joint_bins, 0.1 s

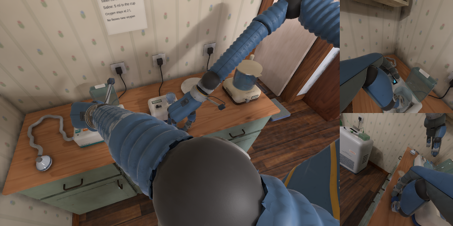R joints 105 39 46 104 -113 -20 36, 672 -162 825, 0 -1 -100, 70 71 0, 15, tips 26 54 197, 42 96 199, 11 94 199, -19 69 90. L joints 111 -3 19 58 98 9 -59, 1013 17 998, 29 -57 -77, -88 -47 1, 66, tips 26 -29 198, 42 -121 200, 11 -121 199, -18 -65 106. Torso joints 283. Camera 463 306 1590, 32 -55 -77, -89 -46 -4

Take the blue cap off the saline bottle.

128 128 128 128 128 128 128 0 128 128 128 128 128 128 128 128 128 128 128 128 128 128 128 128 128 128 128 109 128 128 128 128 128 128 128 128 128 128 128 128 128
